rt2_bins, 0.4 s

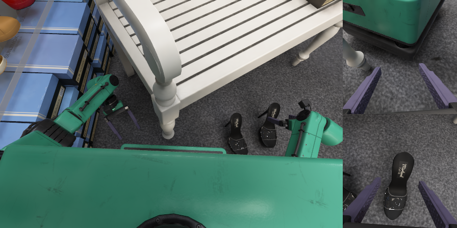R 371 -467 180, 50 -3 -86, 11 -99 10, 80. L 290 200 148, -58 -42 -69, -55 83 -5, 80. Camera 107 2 857, 36 2 -93, 4 -100 0

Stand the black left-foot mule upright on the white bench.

0 138 125 92 128 128 128 0 128 128 128 128 128 128 0
